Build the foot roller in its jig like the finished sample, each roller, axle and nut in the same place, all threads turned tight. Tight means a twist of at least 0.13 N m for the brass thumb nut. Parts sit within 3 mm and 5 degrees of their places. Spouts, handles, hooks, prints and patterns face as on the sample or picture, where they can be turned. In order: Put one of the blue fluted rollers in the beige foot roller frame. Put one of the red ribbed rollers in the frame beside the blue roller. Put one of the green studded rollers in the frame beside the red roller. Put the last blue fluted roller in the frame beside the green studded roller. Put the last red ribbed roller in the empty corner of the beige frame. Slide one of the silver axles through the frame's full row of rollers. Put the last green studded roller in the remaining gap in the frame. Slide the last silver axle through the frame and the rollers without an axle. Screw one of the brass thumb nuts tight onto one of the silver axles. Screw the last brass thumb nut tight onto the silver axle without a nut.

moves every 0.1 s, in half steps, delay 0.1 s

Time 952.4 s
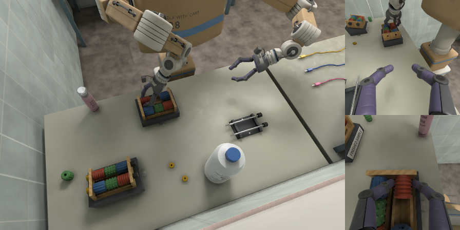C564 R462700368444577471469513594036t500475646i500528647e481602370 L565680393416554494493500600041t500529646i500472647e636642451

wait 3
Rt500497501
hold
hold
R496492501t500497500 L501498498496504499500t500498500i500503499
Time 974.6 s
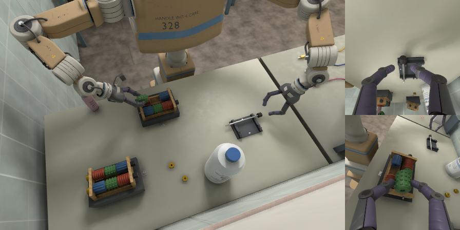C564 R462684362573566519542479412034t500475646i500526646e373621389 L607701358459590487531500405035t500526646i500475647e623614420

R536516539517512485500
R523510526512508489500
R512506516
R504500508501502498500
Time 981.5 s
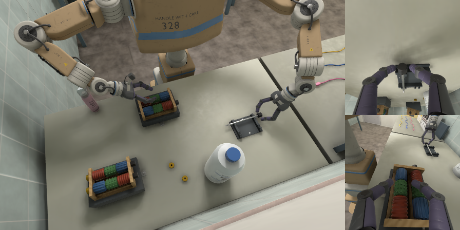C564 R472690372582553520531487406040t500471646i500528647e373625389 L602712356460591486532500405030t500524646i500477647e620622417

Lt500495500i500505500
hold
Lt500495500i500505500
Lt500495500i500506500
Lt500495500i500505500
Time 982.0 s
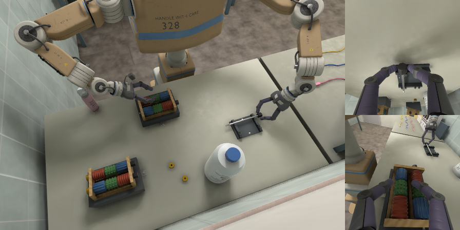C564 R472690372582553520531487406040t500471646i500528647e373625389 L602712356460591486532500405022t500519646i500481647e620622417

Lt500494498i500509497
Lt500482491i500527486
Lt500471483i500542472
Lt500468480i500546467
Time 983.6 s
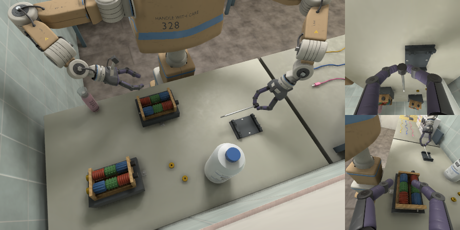C564 R457665375582554519531487406040t500471646i500528647e365620411 L590696364460590486532499405015t500515645i500484646e628611427

R421438519 L418476554
R416448522 L415484555
R411456522e499474529 L415490555499500502500e497498501
R405466522e500450525 L415498557499500504500e494502494
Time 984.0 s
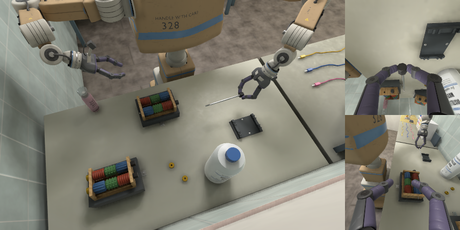C564 R441654378582554519531487406040t500471646i500528647e363620420 L574692374459590486532500405015t500515645i500484646e630611429

R407474523e505428516 L418504554e488508484
R417482522e511416506 L420514554e483514476
R431490518e518408495 L422520553501500504500e477520467
R450494513e521420486 L431524547
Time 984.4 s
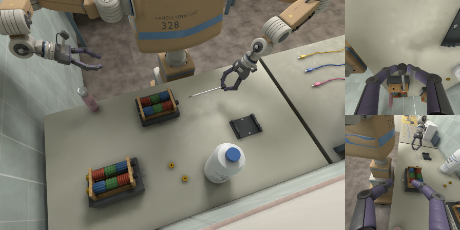C564 R419648383583553519530487406040t500471646i500528647e366601426 L553694387457589485532499405015t500515645i500484646e626613424

R468496509e518444483 L446526538
R484498505e511468487 L462520528
L478512518
L491506510
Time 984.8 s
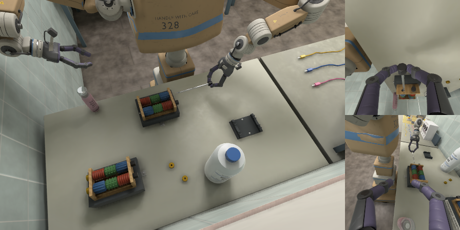C564 R412647384582553520531487406040t500471646i500528647e368593424 L542699393456589485532500405015t500515645i500484646e622617419

L498502506
hold
hold
hold
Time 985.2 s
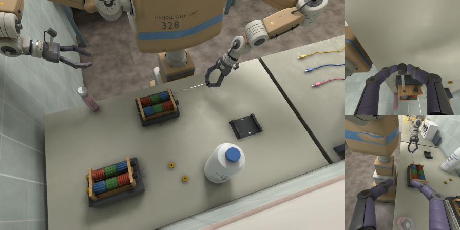C564 R412647384582553520531487406040t500471646i500528647e368593424 L541700394456589485532500405015t500515645i500484646e621618418

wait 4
L502498501
L500498500500502500500
L496498499
L495498496500502500500
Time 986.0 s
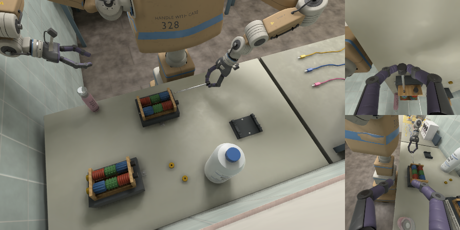C564 R412648384582553520531487406040t500471646i500528647e368593424 L541701394456589486531500405015t500515645i500484646e621618418

L493498496
L492498498501502498500
L492498498
L492498498
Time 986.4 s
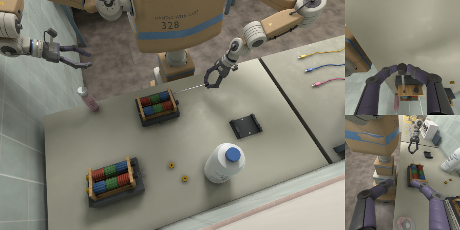C564 R412648384582553520531487406040t500471646i500528647e368593424 L539701393457589487530501405015t500515645i500484646e619617416

L492498499
L491496501
L492496499
L492498499
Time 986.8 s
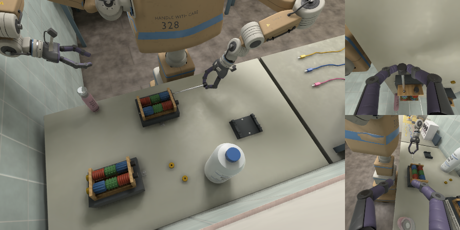C564 R412648384582553520531487406040t500471646i500528647e368593424 L537701392457589487530501405015t500515645i500484646e617617414

L492498499
hold
L497498501
hold
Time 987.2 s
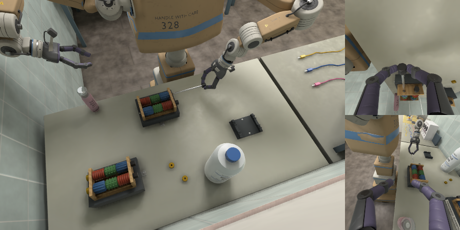C564 R412648384582553520531487406040t500471646i500528647e368593424 L536701391457589487530501405015t500515645i500484646e615618413

hold
hold
L496496501
L490496499
L480498496
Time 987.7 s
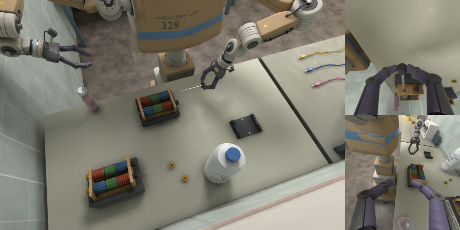C564 R412647384582553520531487406040t500471646i500528647e368593424 L534701391457589487530501405015t500515645i500484646e615618412

L473498493
L465498491
L459498489
L457498489
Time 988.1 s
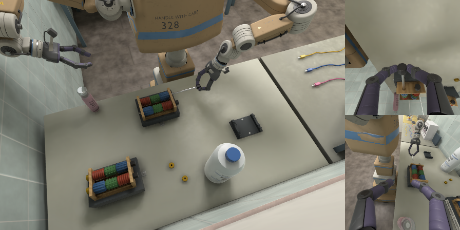C564 R412648384582553520531487406040t500471646i500528647e368593424 L527701389457589487530501405015t500515645i500484646e609618408

L459496489
L459496489497500501500
L459498489e460494481
L457498489e455498482
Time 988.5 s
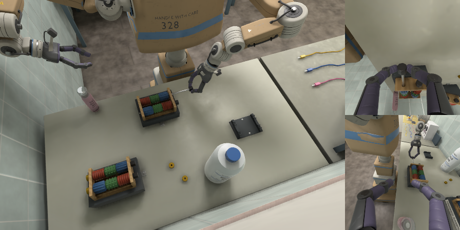C564 R412648384582553520531487406040t500471646i500528647e368593424 L517701385457589486530500405015t500515645i500484646e598618402

L458498487500500500500e455502484
L458498487
L459496489
L463498490
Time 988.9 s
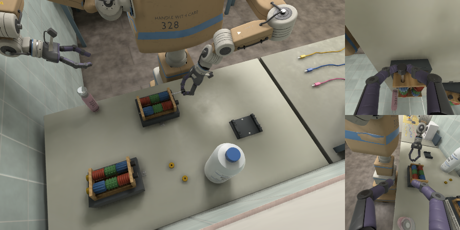C564 R412648384582553520531487406040t500471646i500528647e368593424 L509701382457589487530500405015t500515645i500484646e591618400

R503496503 L467498492
L471498493
L477498495
L482498496
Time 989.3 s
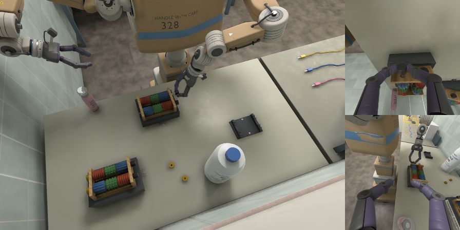C564 R412647384582553520531487406040t500471646i500528647e368593424 L501701380457589487530500405015t500515645i500484646e582619398

L486498498
L490498497
L496498499
Lt500470483i500546468
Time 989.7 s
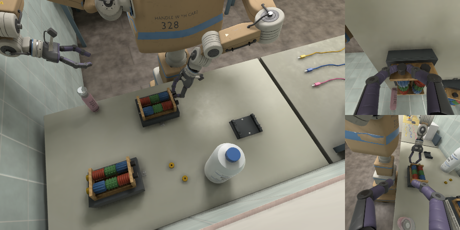C564 R412647384582553520531487406040t500471646i500528647e368593424 L498701379457589487530500405015t500515645i500484646e580619397

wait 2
L499500502
L497500501
L498498499
L496498499
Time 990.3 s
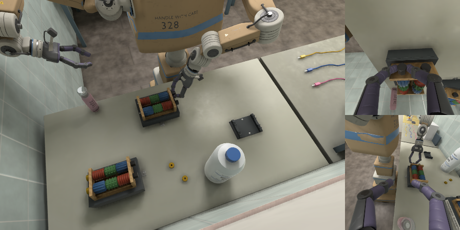C564 R412647384582553520531487406040t500471646i500528647e368593424 L498701379457589487530500405015t500515645i500484646e579619397

L494498498
L494500500
L494498498
L501498503
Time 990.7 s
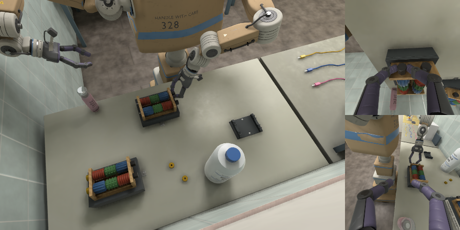C564 R412647384582553520531487406040t500471646i500528647e368593424 L497701379457589487530500405015t500515645i500484646e578619397

hold
hold
hold
hold
hold
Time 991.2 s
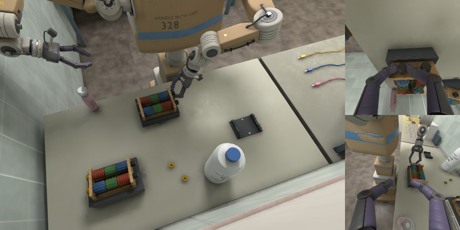C564 R412647384582553520531487406040t500471646i500528647e368593424 L497701379457589487530500405015t500515645i500484646e578619397

Lt500476488i500537478
Lt500492497i500514495
Lt500501500i500499500
Lt500503500i500497500
Lt500504500i500496500
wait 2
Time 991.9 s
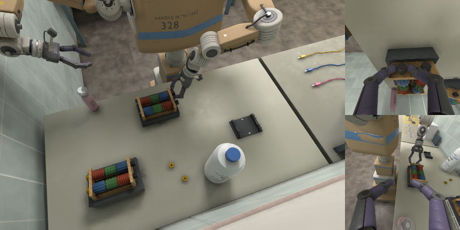C564 R412647384582553520531487406040t500471646i500528647e368593424 L497701379457589487530500405024t500520645i500479646e578620397

Lt500502500
Li500499500
Lt500502501i500499500
L504494501t500502501
L510486503
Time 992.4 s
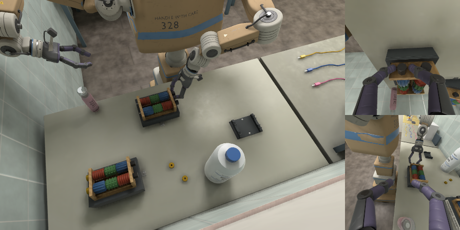C564 R412647384582553520531487406040t500471646i500528647e368593424 L497701379457589487530500405028t500522646i500478646e578620397

L515476507
L528464511
L542454513
L558452514
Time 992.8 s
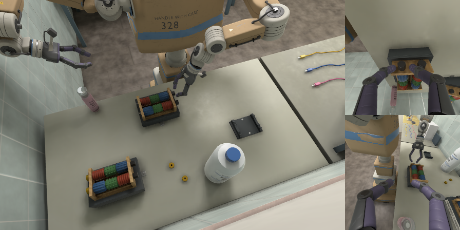C564 R412647384582553520531487406040t500471646i500528647e368593424 L502695380457589486530500405029t500523646i500478646e583616398

L572452517
L584458520
L592466521
L594472521
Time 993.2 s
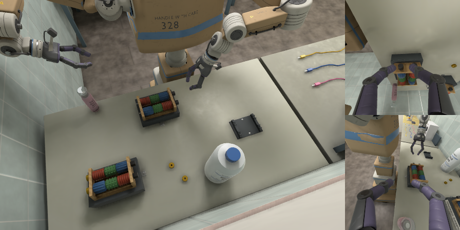C564 R412647384582553520531487406040t500471646i500528647e368593424 L518685383457589486530500405029t500523646i500478646e598610403

L594476521e579478554
L595482519
L596486522
L598492523
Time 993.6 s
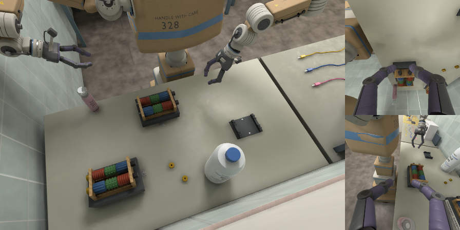C564 R412647384582553520531487406040t500471646i500528647e368593424 L539681388456589486530500405029t500523646i500478646e617606416

L598494523
L588494519
L572496517
L553498512
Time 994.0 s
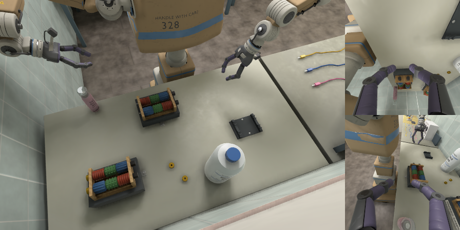C564 R412647384582553520531487406040t500471646i500528647e368593424 L559680392456589486530500405029t500523646i500478646e631607432

L533498508
L517498505
hold
hold
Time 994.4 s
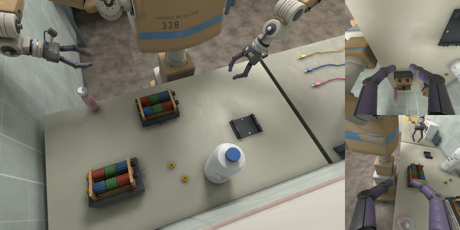C564 R412647384582553520531487406040t500471646i500528647e368593424 L565680393457589486530500405029t500523646i500478646e635608440

hold
B500499503
B499497514
B499494528
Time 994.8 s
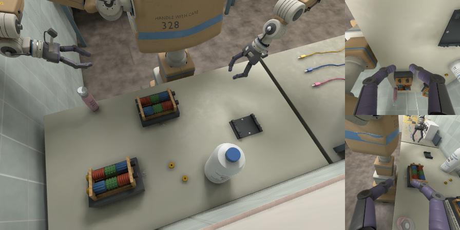C564 R413647383582553521532487406040t500471646i500528647e368593423 L565680394457589486531500405029t500523646i500478646e635608440

B498491542
B498489553
B498486562
B497485568
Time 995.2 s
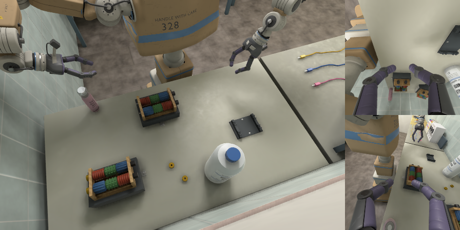C564 R419647371578553532545487412040t500471646i500528647e369593407 L569680403459589480544500410029t500523646i500478646e632608455

B497485571
B497484571
B497485565
L499498502 B498488558
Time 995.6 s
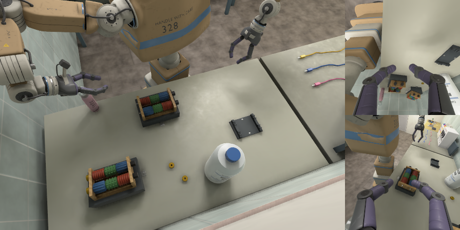C564 R433647352568553550565487425040t500471646i500528647e377593372 L571680418465589471564500423029t500523646i500478646e618608488

B499490547
B499492534
B499495522
hold
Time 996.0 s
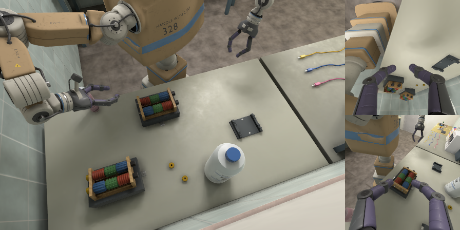C564 R441647345562553557573487433040t500471646i500528647e384593358 L571680426469589467572500431029t500523646i500478646e610608500

hold
hold
hold
hold
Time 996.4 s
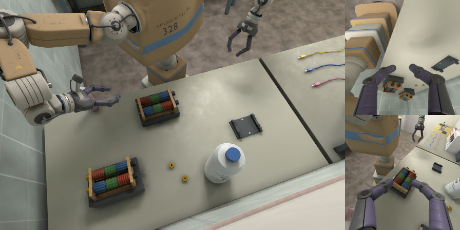C564 R442647345562553557573487433040t500471646i500528647e384593358 L571680426469589467572500431029t500523646i500478646e610608500

R506490500498502493500t500501500i500499500
R516480497496502486500e488512511
R526468491493506477500e481520521
R538458487489508467500e469542530
